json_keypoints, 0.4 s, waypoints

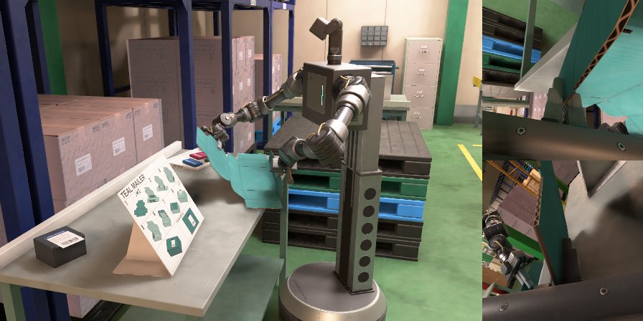R 572 -112 1013, 15 98 -14, 76 -20 -62, 3. L 336 87 927, 0 -75 -66, 98 -12 15, 3. Base. Camera 915 1908 1589, -21 -93 -30, -97 22 -1
{"right": {"points": [553.8, -229.5, 1030.3, 563.1, -109.8, 1020.4, 580.2, -114.4, 1006.4]}, "left": {"points": [335.4, 177.3, 1006.6, 347.1, 85.9, 928.8, 324.7, 88.7, 925.5]}, "base": [0.0, 0.0, 0.000]}

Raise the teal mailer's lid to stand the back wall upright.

{"right": {"points": [509.8, -231.2, 1020.2, 516.1, -111.1, 1014.6, 535.0, -114.1, 1007.6]}, "left": {"points": [332.0, 166.4, 999.6, 347.1, 79.7, 917.4, 327.5, 82.2, 913.6]}, "base": [0.2, 0.0, 0.000]}
